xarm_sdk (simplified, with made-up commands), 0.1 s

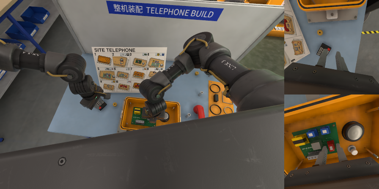R 291 -99 862, 0 0 -100, -28 -96 0, 30. L 400 181 933, 0 0 -100, -84 55 0, 28. Base. Camera 112 -11 1558, 44 -8 -90, -17 -99 0
right.set_servo_cartesian([291.0, -98.8, 861.8, 180.0, -0.2, -16.3])
right.set_gripper_position(229)
left.set_servo_cartesian([400.2, 180.9, 932.7, 179.9, 0.2, -123.2])
left.set_gripper_position(214)
base.move(0.0, 0.0, 0.0)

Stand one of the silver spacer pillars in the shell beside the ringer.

right.set_servo_cartesian([299.4, -121.4, 897.7, 180.0, -0.2, -17.3])
left.set_servo_cartesian([400.1, 180.8, 932.6, 179.9, 0.2, -123.2])
